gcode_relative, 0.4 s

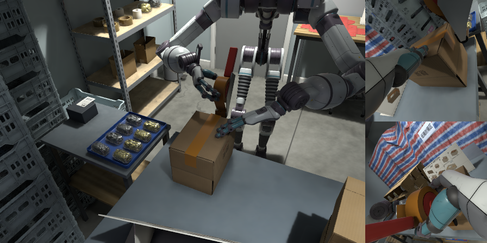R 663 -133 289, 20 94 -26, 98 -20 4, 100, tips 20 -1 153, 30 121 155, 5 118 155. L 810 1 149, 20 -17 -96, -40 89 -24, 35, tips 72 -128 92, 38 -177 119, 7 -189 126. Base. Camera 1673 34 913, -74 -26 -62, -29 96 -5

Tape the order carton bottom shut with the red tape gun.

T1 G91 G1 X-5.1 Y-51.5 Z3.2 A-10.8 B-2.7 C5.6 S85.0
T2 G91 G1 X1.3 Y2.8 Z21.1 A0.0 B0.0 C0.0 S29.6
T2 M100 (middle) -0.8 -1.0 -0.5
